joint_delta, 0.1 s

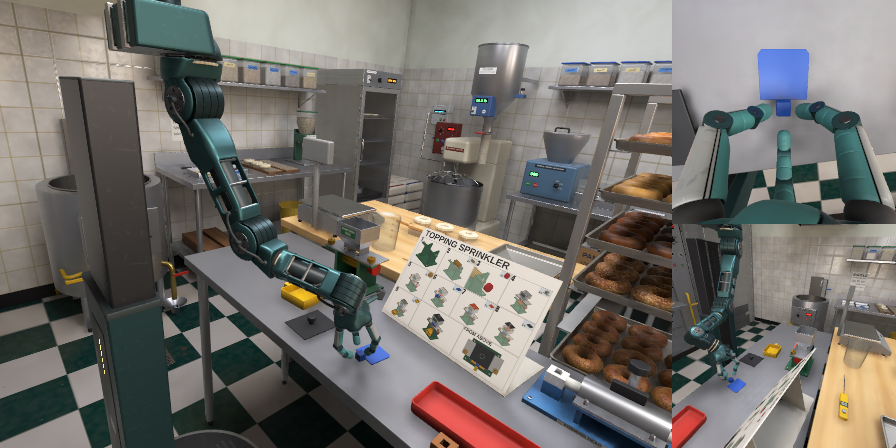R joints 72 25 60 46 -102 55, 315 -365 40, 26 -4 -97, -61 -78 -13, 33, tips 0 -25 152, 22 12 153, -22 13 152. Torso joints 833. Base. Camera -288 -886 634, 65 69 -32, 74 -67 6

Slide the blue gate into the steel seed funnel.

R496513438494537466501t500500500i500500500m501500500 B500500500
